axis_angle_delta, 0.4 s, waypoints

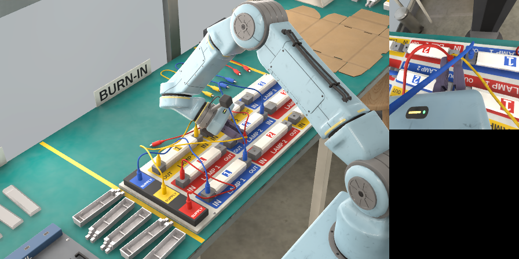R 467 -105 872, -83 -30 -47, -33 94 -1, 10. Base. Camera -180 797 1750, 53 -59 -61, -77 -64 -4

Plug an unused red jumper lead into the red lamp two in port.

position: -2.1 -0.8 -0.4; rotation: 0.92 0.38 0.00 0.7; gripper: 0.0
base: 0.0 0.0 0.0
